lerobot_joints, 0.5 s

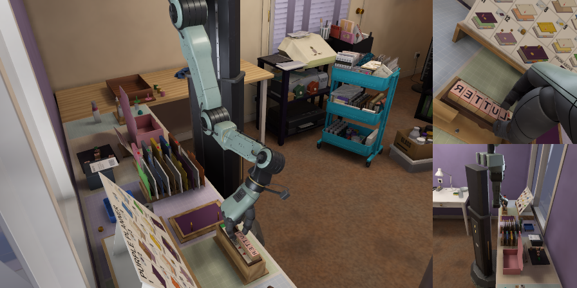R joints -54 18 80 -37 -99 89, 480 348 95, -1 1 -100, 76 -64 -1, 9, tips 19 36 148, 21 75 150, 8 54 75, -14 52 68. Torso joints 715. Base. Camera 1169 617 888, -77 -37 -52, -42 91 -4
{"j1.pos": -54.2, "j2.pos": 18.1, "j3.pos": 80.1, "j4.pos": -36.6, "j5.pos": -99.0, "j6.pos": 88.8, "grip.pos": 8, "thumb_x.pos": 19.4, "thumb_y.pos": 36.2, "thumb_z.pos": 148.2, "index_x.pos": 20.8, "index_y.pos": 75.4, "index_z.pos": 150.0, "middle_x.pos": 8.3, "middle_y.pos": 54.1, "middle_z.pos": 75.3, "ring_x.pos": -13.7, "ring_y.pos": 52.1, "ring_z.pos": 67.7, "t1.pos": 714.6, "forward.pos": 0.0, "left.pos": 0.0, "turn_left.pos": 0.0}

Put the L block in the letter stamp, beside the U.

{"j1.pos": -54.2, "j2.pos": 18.1, "j3.pos": 80.4, "j4.pos": -36.6, "j5.pos": -99.3, "j6.pos": 88.6, "grip.pos": 16, "thumb_x.pos": 19.7, "thumb_y.pos": 28.9, "thumb_z.pos": 148.3, "index_x.pos": 19.7, "index_y.pos": 81.9, "index_z.pos": 150.1, "middle_x.pos": 8.3, "middle_y.pos": 53.1, "middle_z.pos": 80.3, "ring_x.pos": -13.7, "ring_y.pos": 50.1, "ring_z.pos": 71.7, "t1.pos": 714.6, "forward.pos": 0.0, "left.pos": 0.0, "turn_left.pos": 0.0}
